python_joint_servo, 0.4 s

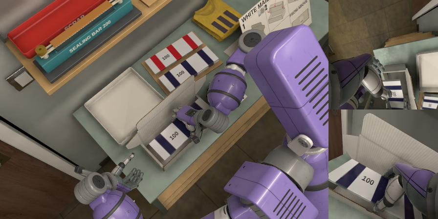R joints 104 9 -99 116 41 -94 115, 412 99 127, 1 13 -99, 100 -8 0, 84, tips 15 -2 125, 21 97 126, 4 97 125, -13 97 122. L joints 52 59 -4 91 95 -115 128, 435 338 209, 16 -89 -42, 35 -35 87, 61, tips 15 -9 125, 21 -85 125, 4 -85 125, -12 -86 122. Torso joints 456. Base. Camera 147 382 1199, 32 -25 -92, -74 -67 -8
right.servo_j([1.815, 0.161, -1.720, 2.022, 0.710, -1.636, 2.014])
right.gripper.move(0.084)
right.move_thumb(0.015, -0.002, 0.125)
right.move_index(0.021, 0.097, 0.126)
right.move_middle(0.004, 0.097, 0.125)
right.move_ring(-0.013, 0.097, 0.122)
left.servo_j([0.903, 1.030, -0.066, 1.580, 1.650, -2.013, 2.242])
left.gripper.move(0.061)
left.move_thumb(0.015, -0.009, 0.125)
left.move_index(0.021, -0.085, 0.125)
left.move_middle(0.004, -0.085, 0.125)
left.move_ring(-0.012, -0.086, 0.122)
torso.move(0.456)
base.move(0.000, 0.000, 0.000)

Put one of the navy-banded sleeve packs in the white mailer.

right.servo_j([1.793, 0.163, -1.733, 1.996, 0.688, -1.612, 2.000])
right.gripper.move(0.069)
right.move_thumb(0.016, 0.030, 0.124)
right.move_index(0.020, 0.078, 0.126)
right.move_middle(0.004, 0.088, 0.125)
right.move_ring(-0.013, 0.091, 0.122)
left.move_thumb(0.015, -0.008, 0.125)
left.move_index(0.021, -0.084, 0.126)
left.move_ring(-0.012, -0.085, 0.122)
